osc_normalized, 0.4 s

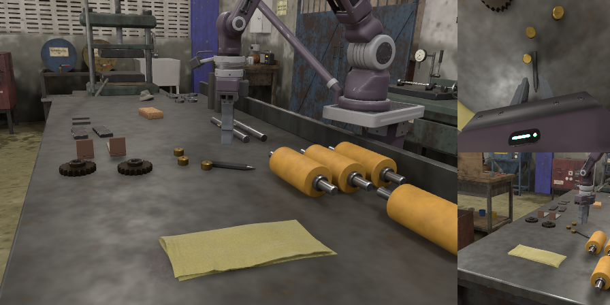R 439 -147 78, 0 0 -100, -68 -73 0, 25. Camera 986 524 301, -61 -74 -29, -78 63 2

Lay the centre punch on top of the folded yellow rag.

[-0.008, -0.025, -0.164, 0.003, 0.003, -0.205, 0.24]
